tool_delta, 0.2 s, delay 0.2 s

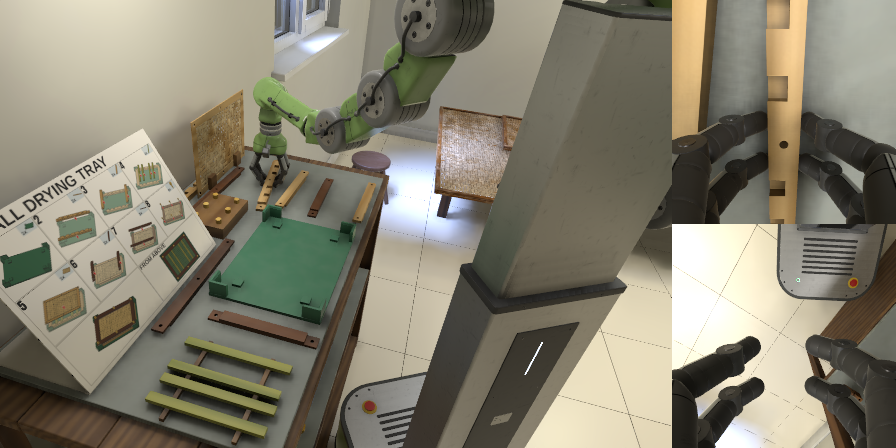R 514 539 949, 0 100 0, -94 0 -35, 33, tips 18 -25 147, 18 24 147, -18 24 147, -18 -24 147. L -134 636 1143, 0 100 0, -100 0 6, 21, tips 18 18 147, 18 -19 147, -18 -19 147, -18 19 147. Base. Camera 665, 5 56 83, 100 -10 0

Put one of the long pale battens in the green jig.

R500500500500500500499t500500499i500500500m500500500r500500500 L502501490500500500481t500473487i500536480m500535481r500465481 B500500500
